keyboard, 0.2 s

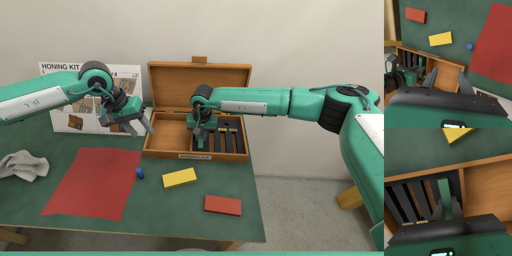R 37 587 461, 0 100 -1, -100 0 5, 20. L -162 446 376, 35 94 -3, -94 35 5, 51. Base. Head 0 48. Camera 1435, 0 75 66, 100 0 0

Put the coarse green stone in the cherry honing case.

R> f4 x11
